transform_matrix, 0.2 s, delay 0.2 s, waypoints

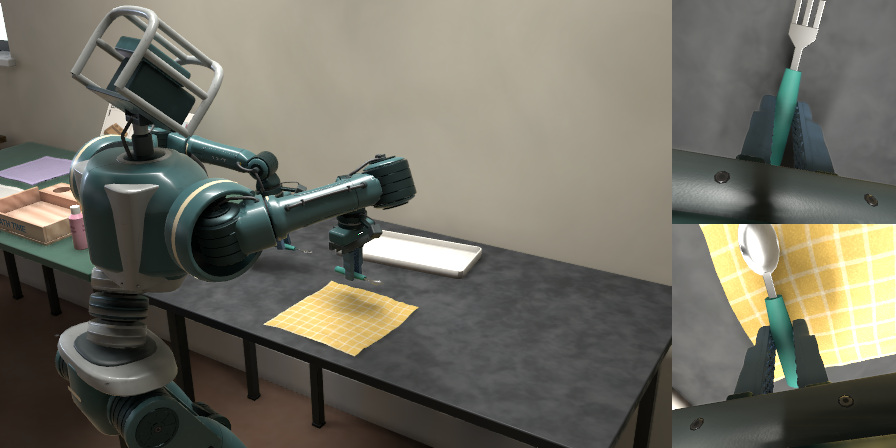R 456 -104 854, 1 1 -100, -99 -15 -1, 17. L 451 160 850, 11 -16 -98, -95 -32 -5, 16. Base. Camera -573 -1292 1620, 59 71 -38, 76 -65 -3
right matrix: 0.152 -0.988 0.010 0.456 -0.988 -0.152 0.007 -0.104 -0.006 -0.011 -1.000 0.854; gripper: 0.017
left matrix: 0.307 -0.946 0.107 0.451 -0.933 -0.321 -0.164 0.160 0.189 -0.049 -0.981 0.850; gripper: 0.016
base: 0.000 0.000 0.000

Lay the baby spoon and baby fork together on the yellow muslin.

right matrix: 0.196 -0.981 0.010 0.455 -0.981 -0.196 0.006 -0.112 -0.004 -0.011 -1.000 0.854; gripper: 0.013
left matrix: 0.209 -0.977 0.048 0.385 -0.957 -0.214 -0.195 0.094 0.200 -0.005 -0.980 0.847; gripper: 0.013
base: -0.001 0.000 0.000
